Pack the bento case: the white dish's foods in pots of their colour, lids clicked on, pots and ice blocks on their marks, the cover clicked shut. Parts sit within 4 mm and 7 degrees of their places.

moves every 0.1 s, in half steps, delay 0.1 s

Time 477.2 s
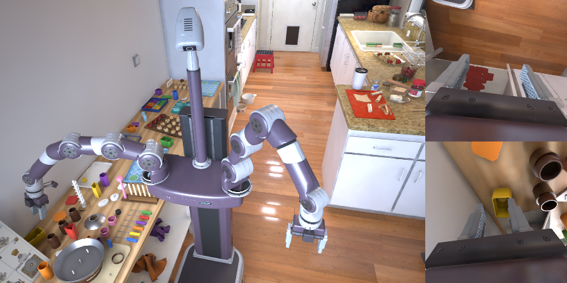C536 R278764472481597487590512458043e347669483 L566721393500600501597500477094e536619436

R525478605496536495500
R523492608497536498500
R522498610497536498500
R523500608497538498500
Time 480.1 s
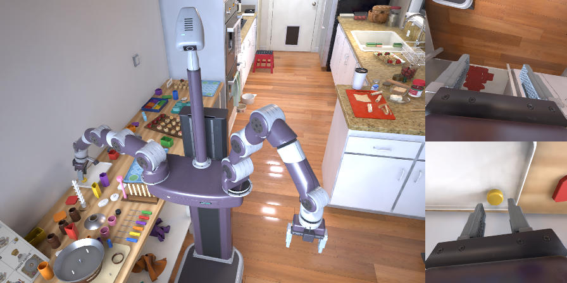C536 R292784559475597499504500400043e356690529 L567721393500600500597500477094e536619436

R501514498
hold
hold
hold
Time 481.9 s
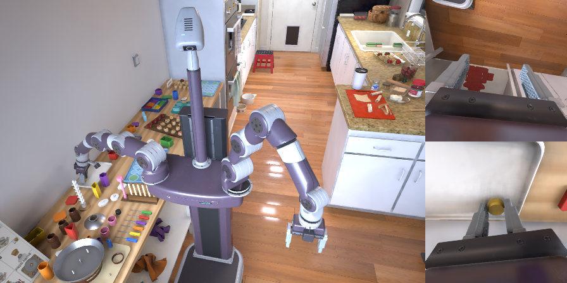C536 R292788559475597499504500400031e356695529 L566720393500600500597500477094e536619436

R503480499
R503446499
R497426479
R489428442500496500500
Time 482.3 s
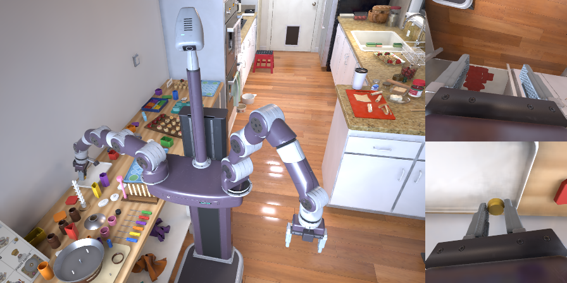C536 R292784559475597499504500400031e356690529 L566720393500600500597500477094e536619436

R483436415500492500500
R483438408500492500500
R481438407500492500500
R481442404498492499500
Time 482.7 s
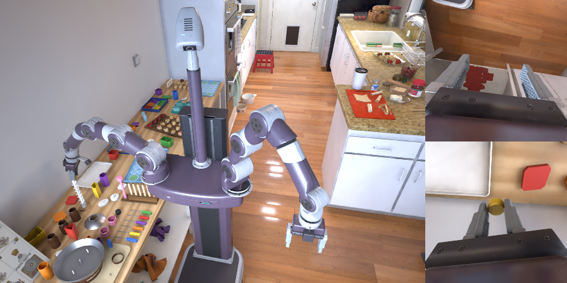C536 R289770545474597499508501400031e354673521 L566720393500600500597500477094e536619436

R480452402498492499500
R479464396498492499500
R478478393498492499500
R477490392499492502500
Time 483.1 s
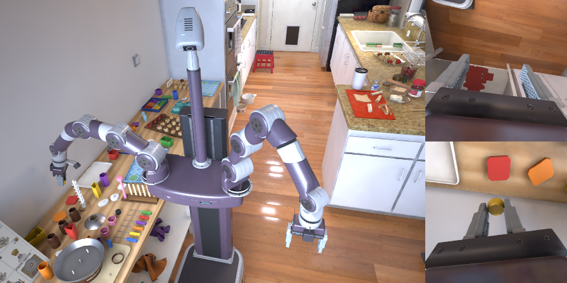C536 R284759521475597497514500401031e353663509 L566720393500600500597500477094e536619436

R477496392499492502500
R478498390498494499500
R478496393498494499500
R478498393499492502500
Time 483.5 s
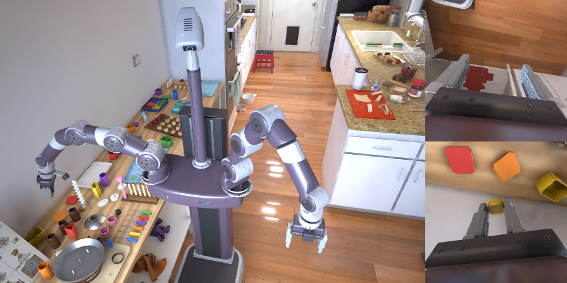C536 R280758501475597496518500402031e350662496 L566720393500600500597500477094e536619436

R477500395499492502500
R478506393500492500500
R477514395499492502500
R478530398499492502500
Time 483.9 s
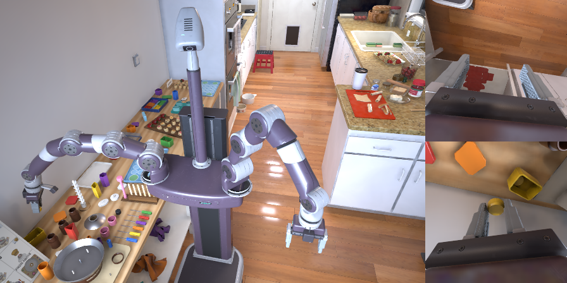C536 R275759478475597495523501403031e348666484 L566721393500600501597500477094e536619436

R479542403497494501500
R480552409497494501500
R486542432499496502500
R495522468
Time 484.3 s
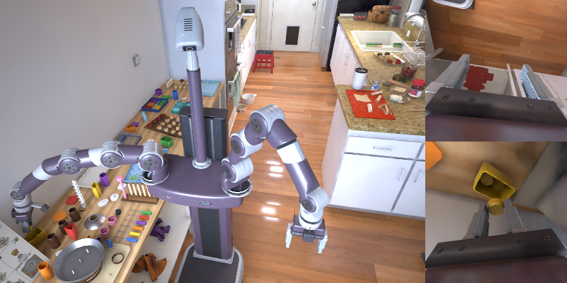C536 R271769454476597493529500404031e346681472 L566721393500600501597500477094e536619436

R499502494
hold
hold
hold
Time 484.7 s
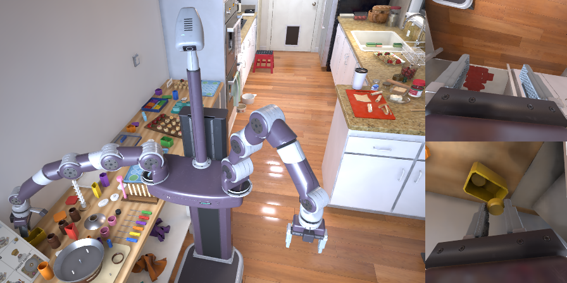C536 R270771452475597493529500404031e345685470 L566721393500600501597500477094e536619436

hold
hold
R502496504
hold
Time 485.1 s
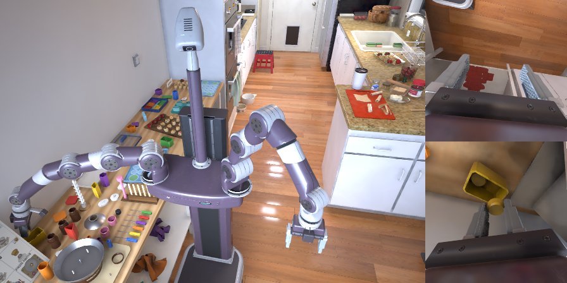C536 R270771452475597493529500404031e345685470 L566721393500600501597500477094e536619436

hold
hold
R502520501
R503540502
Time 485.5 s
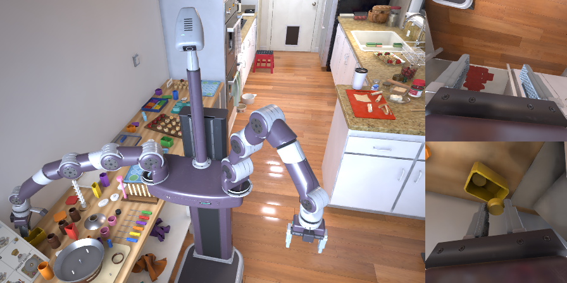C536 R270771453475597493529500404031e345685470 L566721393500600501597500477094e536619436

R502538504
R501522503500500500500
hold
hold
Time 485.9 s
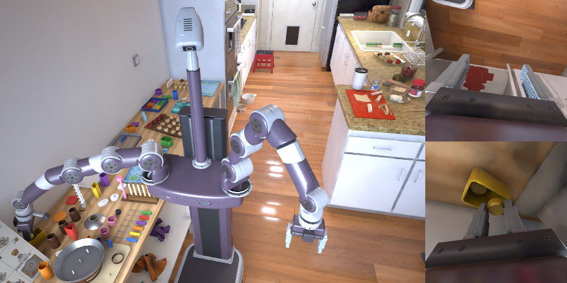C536 R270779453476597493529500404031e345692470 L566720393500600501597500477094e536619436

hold
hold
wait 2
R502498501500500500537
hold
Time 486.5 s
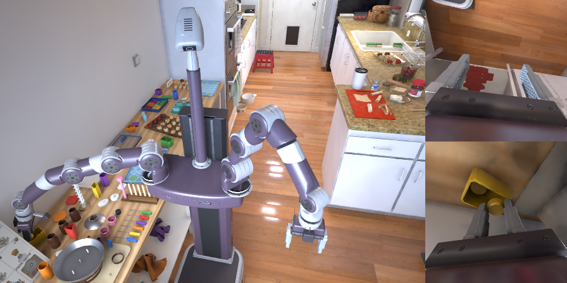C536 R270778453476597493529500404031e345692470 L566721393500600501597500477094e536619436

hold
hold
R507484512501512498500
R513460531501536496500
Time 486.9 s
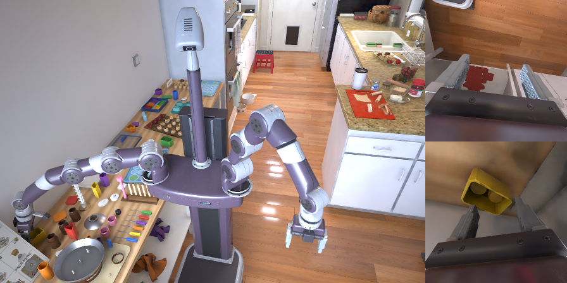C536 R270778453476597493528500404068e345693470 L566721393500600501597500477094e536619436

R519444547500554493500
R525448559498560492500
R527460567498560492500
R529472571498560492500
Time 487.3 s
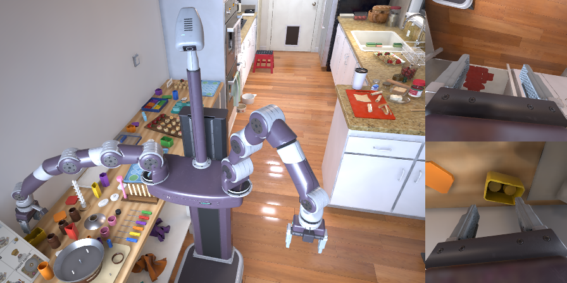C536 R274769463480598501490499401068e346681473 L566721393500600501597500477094e536619436

R530486574498560492500
R531500575497560491500
R531514572497560491500
R529526568496560492500
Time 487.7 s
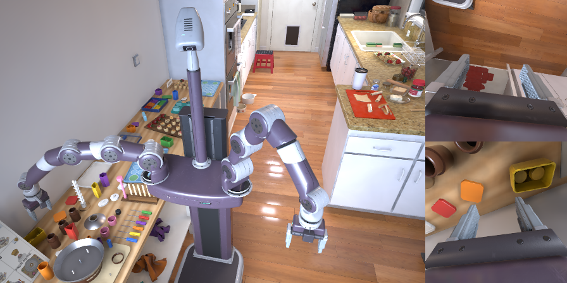C536 R279767478488599507448499414068e346674479 L566721393500600501597500477094e536619436

R528542562496554495500
R524560557495544497500
R516552540497530498500
R509526518
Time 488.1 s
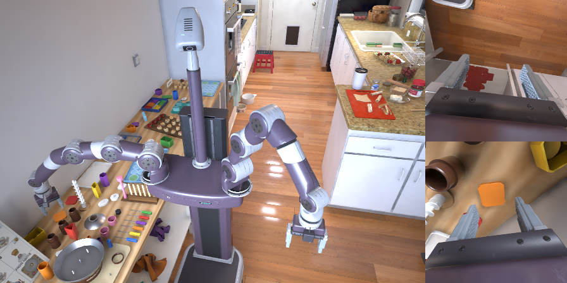C536 R284776490494600507422500437068e345679486 L566721393500600501597500477094e536619436

hold
R503496499
hold
R502514501
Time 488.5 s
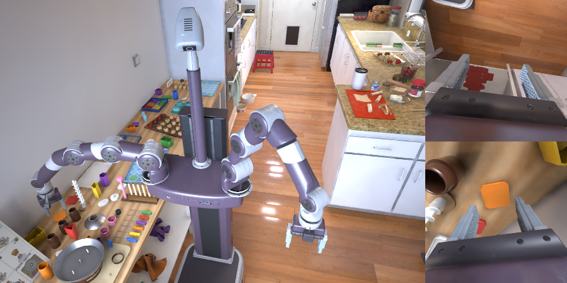C536 R285779492495600507419500442068e345682488 L566721393500600501597500477094e536619436

R503546499
R503558499
R501544498502502501500
R500524500
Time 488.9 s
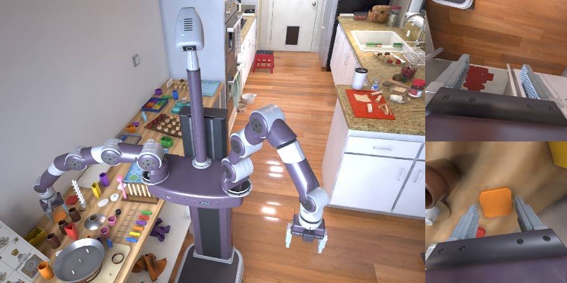C536 R285788492495600507419500442068e344689488 L566720393500600501597500477094e536619436

hold
hold
hold
R503498499
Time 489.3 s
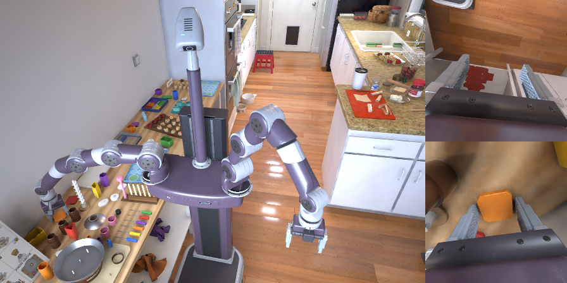C536 R285790492495600508418500442068e344692488 L566721393500600501597500477094e536619436

R503498499500500500460
R503498499500500500460
R502498501500500500460
R502498501500500500490
R502492501500500500490
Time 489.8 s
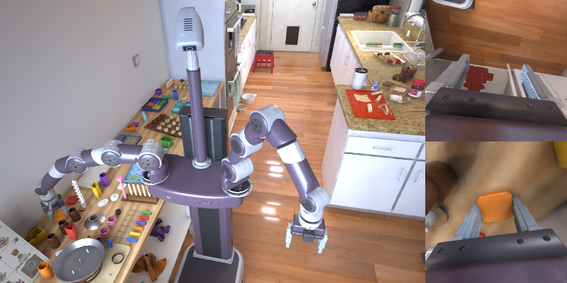C536 R285791492495600508418500442058e344692487 L566721393500600501597500477094e536619436

R502464501500500500490
R502432504500496500500
R502412518500474500500
R502404533500452500500
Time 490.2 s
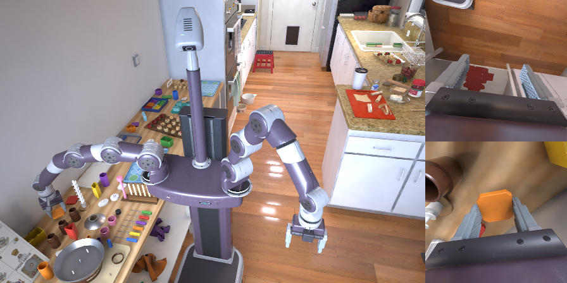C536 R285781493494600508420500439058e344685488 L566720393500600501597500477094e536619436

R502400540499446497500
R501404542499452497500
R501440527501470498500
hold
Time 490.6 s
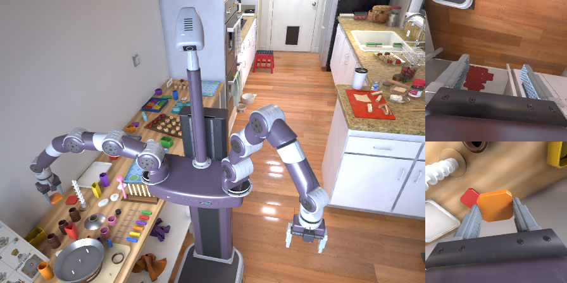C536 R284762501492600505447500415058e347669493 L566720393500600500597500477094e536619436

R500496500500498500500
hold
hold
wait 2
R504498501
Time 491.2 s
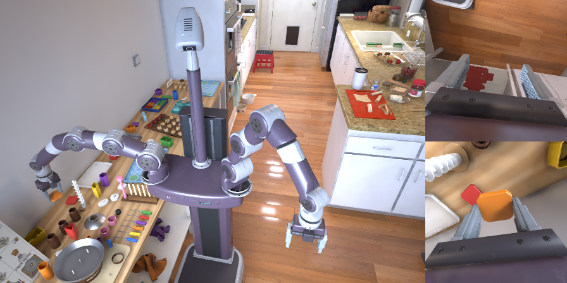C536 R284761501493600505449500414058e348667493 L566720393500600501597500477094e536619436

hold
hold
hold
B499500500
B495500500
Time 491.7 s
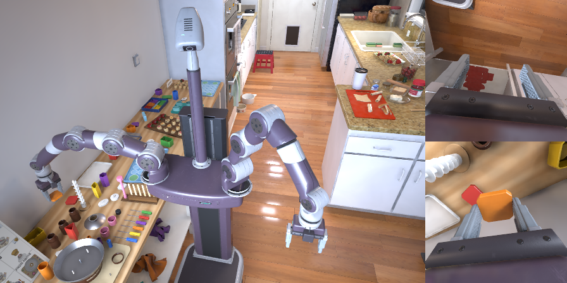C536 R285761501493600505448500414058e348667494 L566720393500600501597500477094e536619436

B489500500
B483500500
B478500500
B472500500
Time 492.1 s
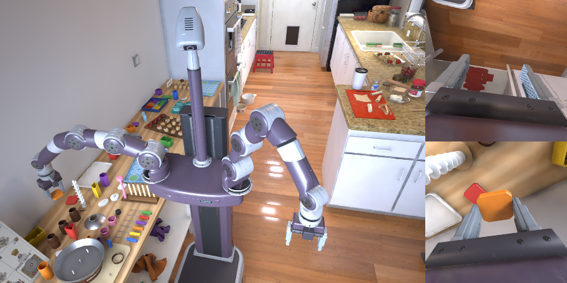C536 R286761505493600505449500414058e349667498 L567721397500600501597500477094e537619440

B467500500
B462500500
B457500500
B452500500
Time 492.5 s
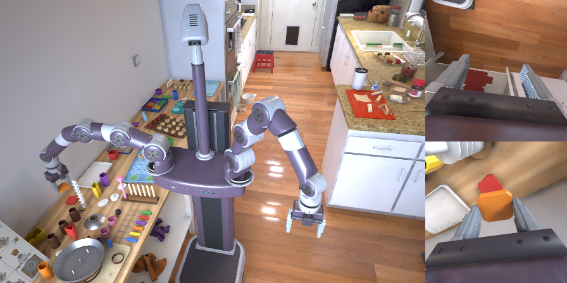C536 R289761518493600505448500414058e352667511 L570721410500600501597500477094e540619453

B448500500
B445500500
B441500501
B437500501
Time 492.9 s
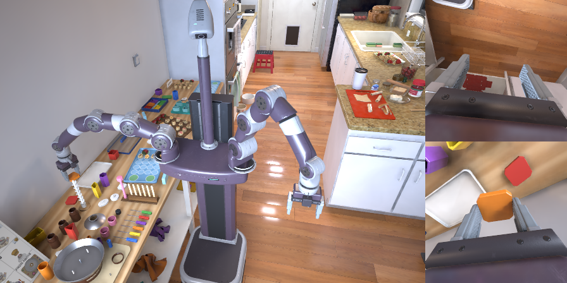C536 R293761537493600505448500414058e357667532 L575721429500600501597500477094e545619474

B434500500
B431500500
B429500500
B428500500
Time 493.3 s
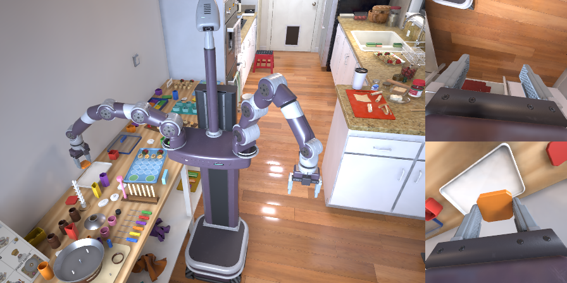C536 R300761567493600505449500414058e364667560 L582721459500600501597500477094e552619502

B426500500
B426499500
B424500500
B425500500
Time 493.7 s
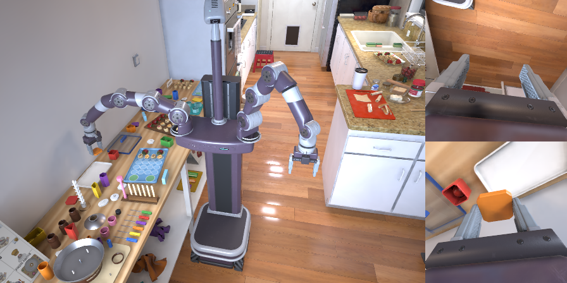C536 R308761598492600505449500414058e371667590 L589721490500600501597500477094e559619533

B426500500
B426500500
R501498498 B427500501
B429500501
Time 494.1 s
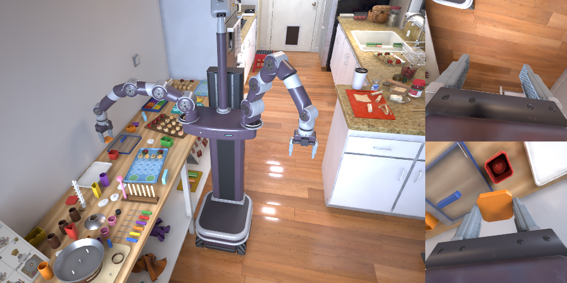C536 R314761625492600505449500414058e378667622 L596720518500600500597500477094e566619564

B431500500
B435500500
B438499500
B441500500
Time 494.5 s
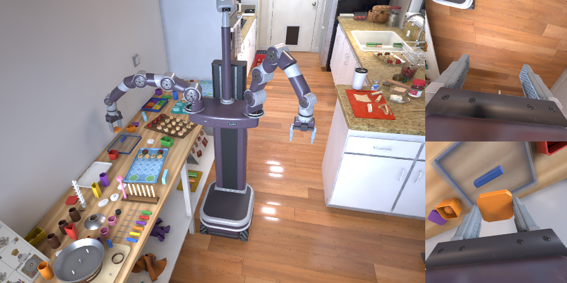C536 R322761658492600504449500414058e385667650 L604720551500600500597500477094e573619593

B444500500
B448500500
B453500500
B458500500
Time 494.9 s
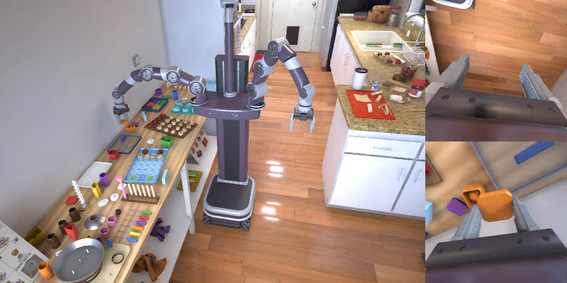C536 R327761682492600504449500414058e390667674 L609720575500600500597500477094e579619617

B462500500
B468500500
B473500500
B478500500
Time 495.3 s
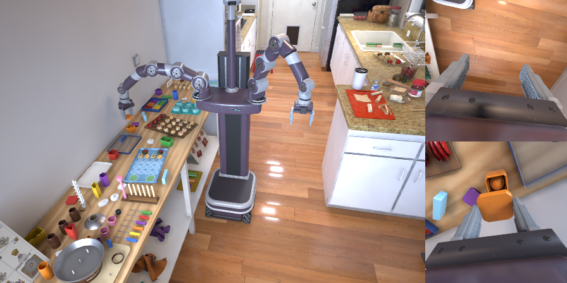C536 R331761698492600504449500414058e394667690 L613720591500600500597500477094e582619633

B484500500
B490500500
B495500500
hold
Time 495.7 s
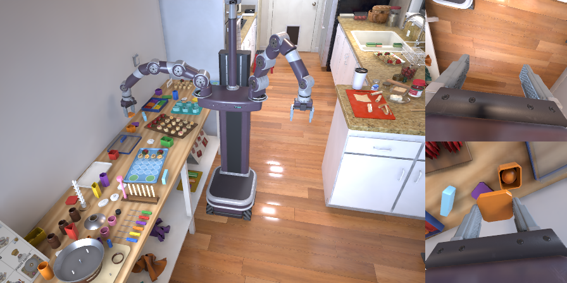C536 R333761705492600504449500414058e396667697 L615720598500600500597500477094e584619640

hold
hold
hold
hold
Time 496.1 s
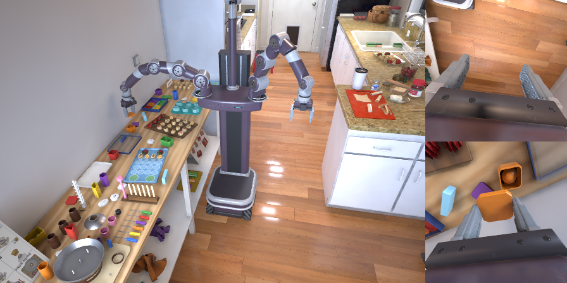C536 R333761705493600505449500414058e396667698 L615721598500600501597500477094e584619640

R499526470
R497556440
R496568442
R497562462
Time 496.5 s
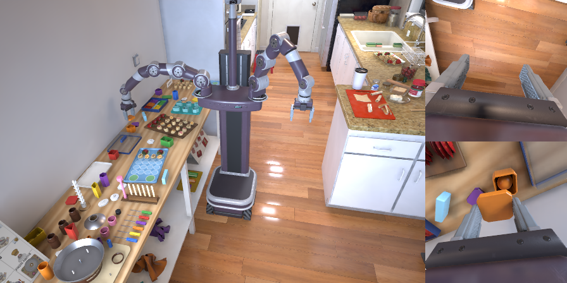C536 R332767699493600505449500414058e394672694 L615720598500600500597500477094e584619640

R500548483
R502530497
R502520501
R502520501
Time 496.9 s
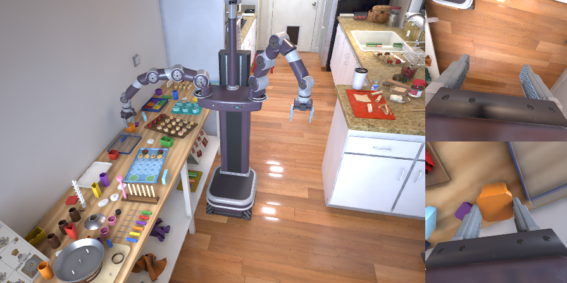C536 R332778694493600505449500414058e393680691 L615720598500600501597500477094e584619640

R503522499
R502520501
R503520499
hold
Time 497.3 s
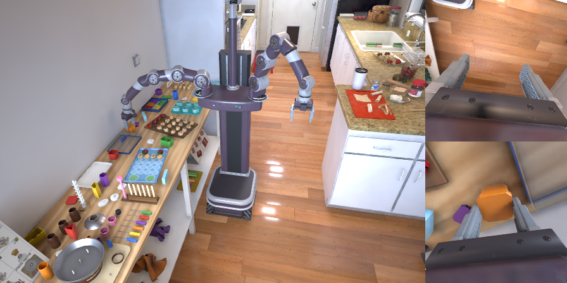C536 R332781694492600505449500414058e393683691 L615721598500600500597500477094e584619640

R503522499
hold
R503514499
R502476501
R503436502500496500500
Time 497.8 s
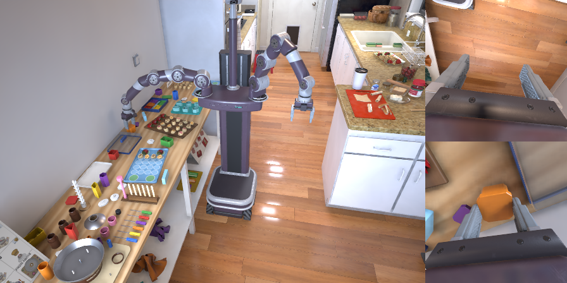C536 R332781694492600505449500414058e393684691 L615721598500600501597500477094e584619640

R503420514502472501500
R511436527503448499500
R512454535501438498500
R512464540502436497500
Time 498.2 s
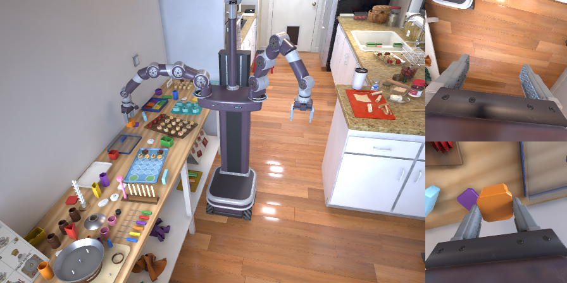C536 R332769697491600504467501406058e395671693 L615721598500600501597500477094e584619640

R512474542504434498500
R513480545504434501500
R513484548503434502500
R515490549503434499500
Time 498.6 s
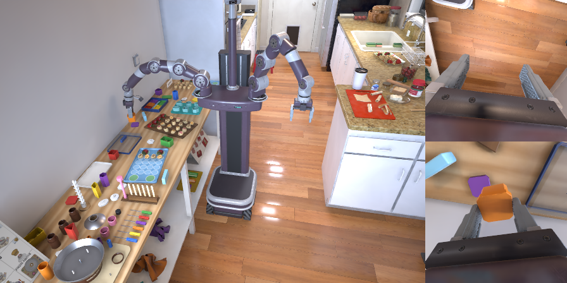C536 R335763707490599500521503402058e397666699 L615720598500600501597500477094e584619640

R515494549503436499500
R513498548503436499500
R513498548504434501500
R515498549503434502500
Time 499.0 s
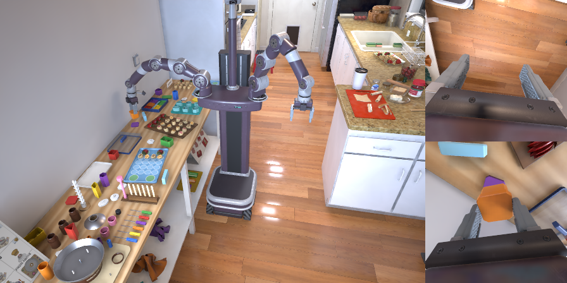C536 R337762717491600497564504423058e398665706 L615720598500600500597500477094e584619640

R514498551503434502500
R515498552502436501500
R517498560502444501500
R518496566502456501500
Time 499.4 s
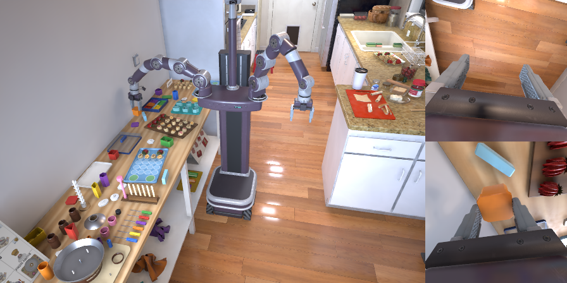C536 R340762728491599493592506462058e400666714 L615720598500600500597500477094e584619640

R514498543502476501500
hold
hold
R499496497500500500500
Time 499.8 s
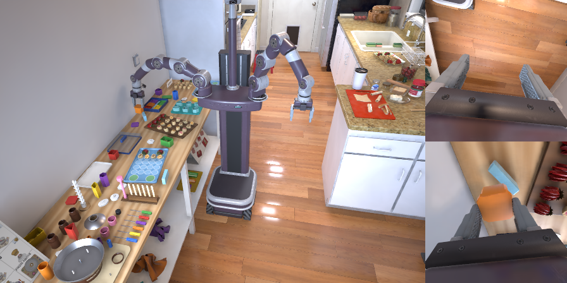C536 R342762736492599493597506476058e401667719 L615720598500600500597500477094e584619640

hold
hold
hold
R503498499 B498500500
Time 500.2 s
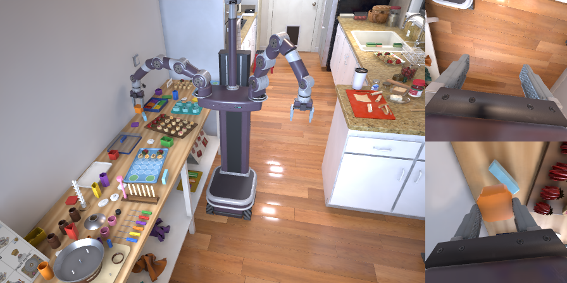C536 R341762736492599492597506476058e401667719 L615720598500600500597500477094e584619640

B490500500
B478500500
B464500501
B453500501
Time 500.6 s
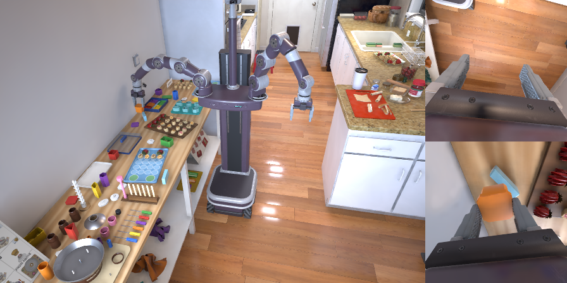C536 R343762741492599493597506476058e402667723 L616721603500600501597500477094e585619645

B444500501
B439500501
R501498498500498500500 B437500501
B439501501
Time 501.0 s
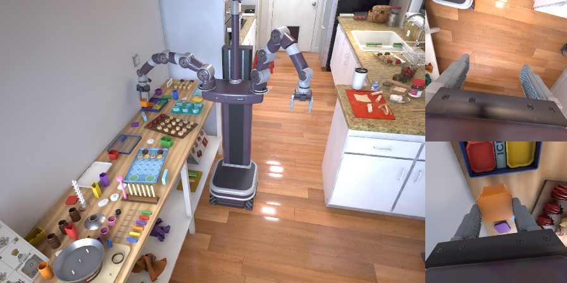C536 R348762765492599492597506476058e407667745 L622720629500600500597500477094e591619667

B442501501
B449500501
B458500501
B470500501
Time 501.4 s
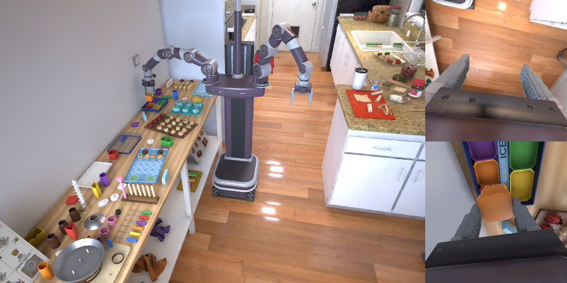C536 R354762788492599492597506478058e413667769 L628720653500600500597500478094e596619691

B483500501
hold
hold
hold
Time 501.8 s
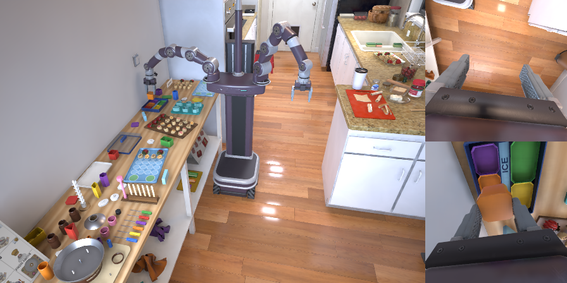C536 R355762794492599492597506478058e415667777 L629720658500600500598500478094e599619700

hold
hold
hold
hold
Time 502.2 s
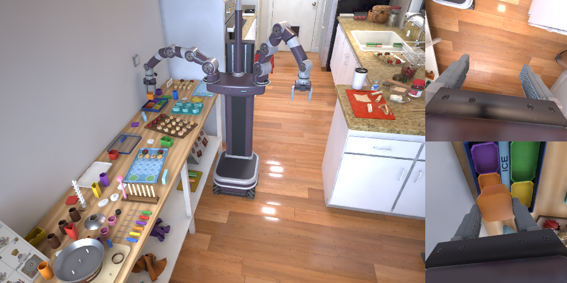C536 R355762794492599492597506478058e415667777 L629720658500600500598500478094e599619700

hold
hold
hold
hold
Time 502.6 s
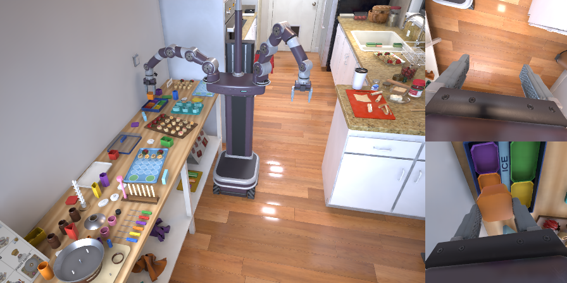C536 R355762793492599492597506478058e415667777 L629720658500600500598500478094e599619700

R484524509499506497500
R470550516499512497500
R476568510499510497500
R491566503
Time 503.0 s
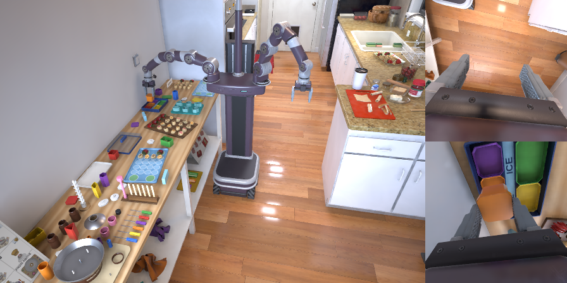C536 R351769795494599492596504473058e412677778 L629720658500600500598500478094e599619700

R500554500
R503534499501500503500
R503514499
hold
